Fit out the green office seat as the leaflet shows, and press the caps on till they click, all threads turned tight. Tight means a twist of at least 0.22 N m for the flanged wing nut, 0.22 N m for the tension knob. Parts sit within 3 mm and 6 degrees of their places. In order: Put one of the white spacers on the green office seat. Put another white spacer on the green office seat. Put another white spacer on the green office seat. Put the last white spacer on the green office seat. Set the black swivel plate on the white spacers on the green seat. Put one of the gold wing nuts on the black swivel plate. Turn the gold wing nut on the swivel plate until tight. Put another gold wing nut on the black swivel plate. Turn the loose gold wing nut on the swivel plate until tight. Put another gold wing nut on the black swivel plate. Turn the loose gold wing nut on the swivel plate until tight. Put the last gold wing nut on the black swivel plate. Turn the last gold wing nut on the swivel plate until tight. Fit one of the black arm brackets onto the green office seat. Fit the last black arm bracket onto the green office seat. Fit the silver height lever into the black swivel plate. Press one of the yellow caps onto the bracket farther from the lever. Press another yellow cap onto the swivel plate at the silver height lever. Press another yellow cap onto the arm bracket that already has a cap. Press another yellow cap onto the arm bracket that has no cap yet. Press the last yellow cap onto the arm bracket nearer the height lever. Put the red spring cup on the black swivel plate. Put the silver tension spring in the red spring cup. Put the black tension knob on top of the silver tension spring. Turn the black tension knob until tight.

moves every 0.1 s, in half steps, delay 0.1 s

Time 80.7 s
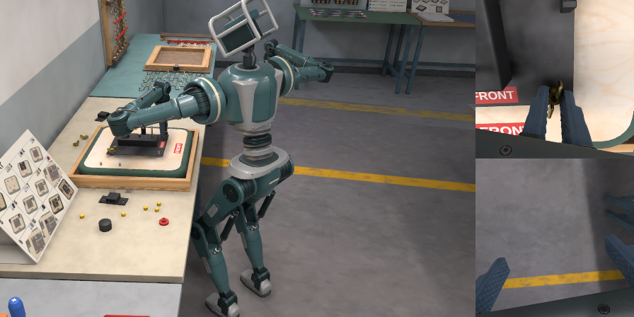C530 R550712815500600500400500500110e613678780 L427732705498600501529500596015e399687636

L498502499500602500500
L498502499500612500500
L498502499500588500500e498488499
L497502500500544500500
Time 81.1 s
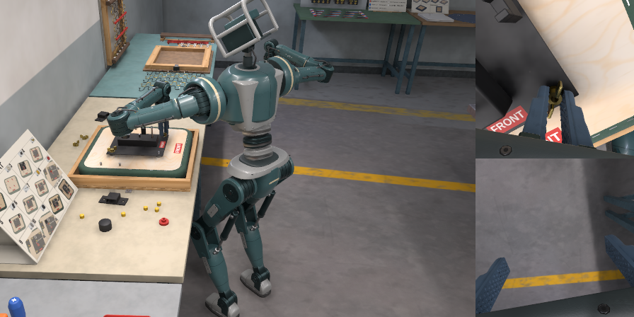C530 R550712815500600500400500500110e613678780 L427732705498600501579501561015e399687635

hold
hold
L500500500
hold
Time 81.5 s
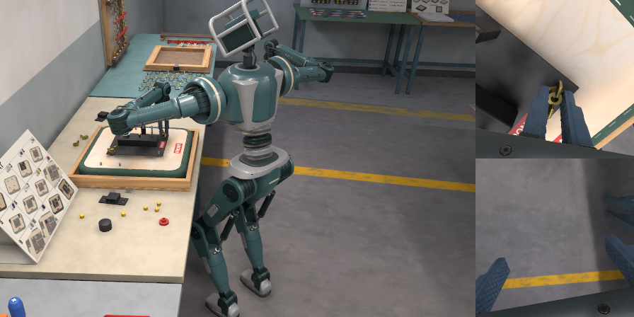C530 R550712815500600500400500500110e613678780 L427732705498600501589501545015e399685635

hold
hold
L500500500500500500524
hold
hold
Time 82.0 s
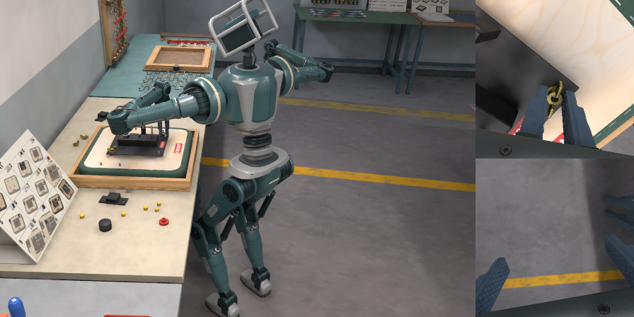C530 R550712815500600500400500500110e613678780 L427732705498600501589501545023e399685635

hold
hold
hold
L499500502
L496498512
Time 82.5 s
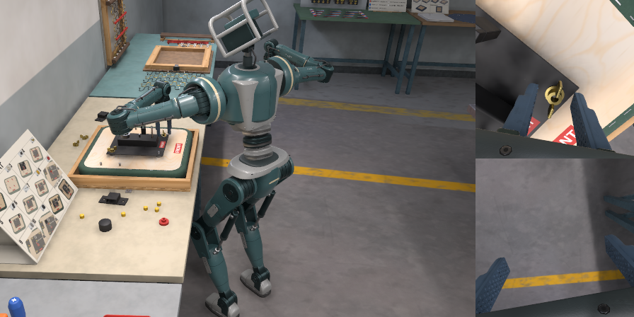C530 R550712815500600500400500500110e613678780 L427732705498600501589501545039e399685635

L497494525
L501494533500496500500
L506496533500490500500
L514500529500486500500
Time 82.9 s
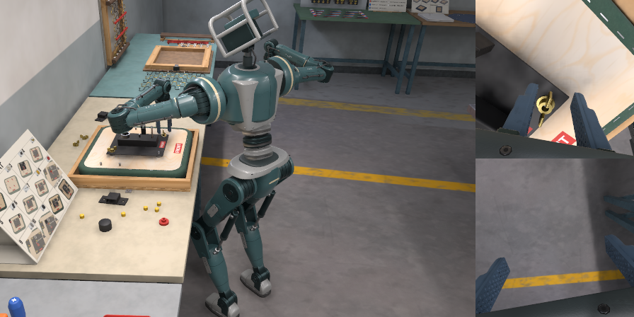C530 R550712815500600500400500500110e613678780 L427731711498600501588501547039e398686640

L523500523499486502500
L528500513499486502500
L532500503500486500500
L534502483501486498500
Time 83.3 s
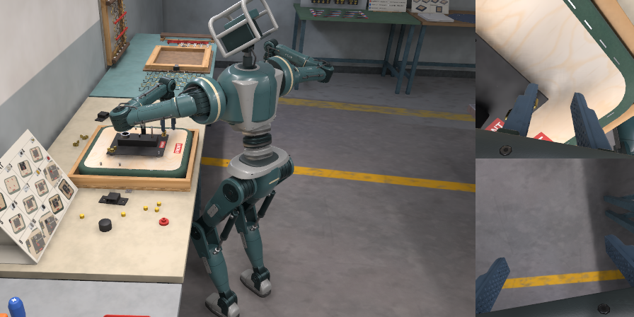C530 R549712815500600500400500500110e613678780 L432731715497600500583502556039e398688648

L533502464500486500500
L522500459498486499500
L508500464498486499500
L491500471500486500500
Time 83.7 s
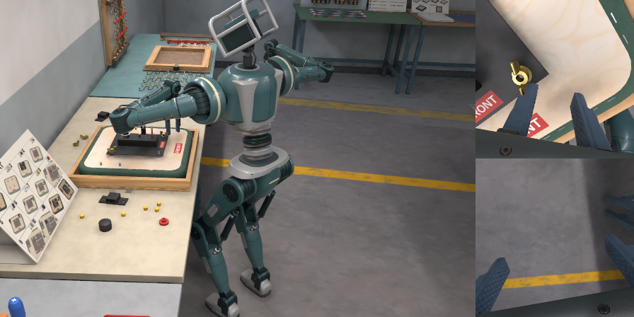C530 R550712815500600500400500500110e613678780 L437731708498600500577501564039e398689646

L477500474500486500500
L468500482498486499500
L465500494498486499500
L458500514499486502500
